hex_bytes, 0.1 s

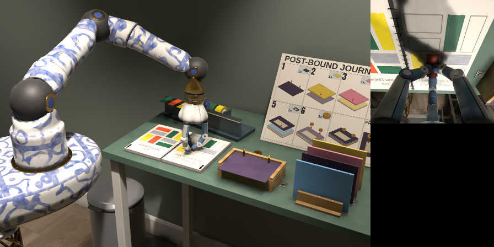R 9 736 1367, -7 99 -9, 51 -5 -86, 8, tips 0 -8 146, 7 4 146, -17 11 144. Base. Camera 762, -1 43 90, 100 1 0

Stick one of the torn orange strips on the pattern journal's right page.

8008007FB800800800E548008128078008008007C4822815800800800
